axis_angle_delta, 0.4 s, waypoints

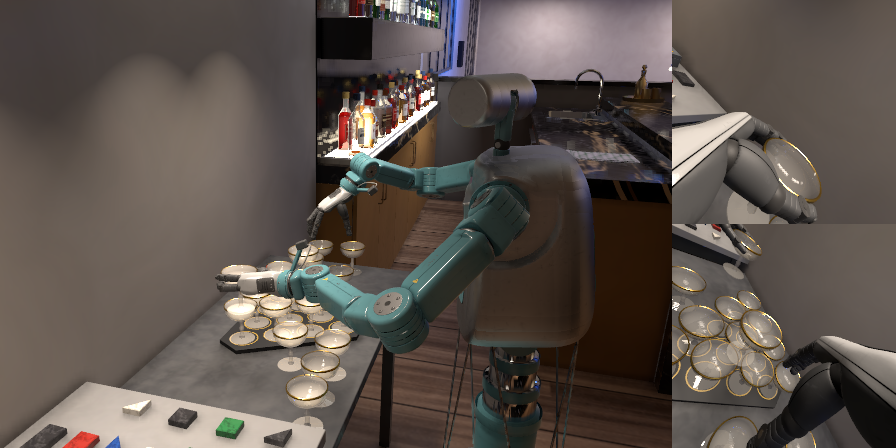R 547 -159 233, 0 0 -100, 87 50 0, 96, tips 15 -9 124, 21 102 125, 4 103 126. L 661 223 238, 73 -65 -20, -66 -75 3, 79, tips 15 -1 125, 22 -98 126, 4 -92 125. Base. Camera 81 1377 783, 27 -91 -31, -96 -28 1

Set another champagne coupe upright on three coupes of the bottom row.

right position: 0.0 0.0 0.0; thumb: 0.0 0.0 0.0; index: 0.0 0.0 0.1; middle: 0.0 0.0 0.0
left position: 0.8 -8.4 -0.3; rotation: -0.37 -0.92 -0.16 0.5; gripper: 6.4; thumb: 0.2 -1.6 0.1; index: 0.0 1.1 0.2; middle: 0.0 0.5 0.0
base: 0.0 0.0 0.0
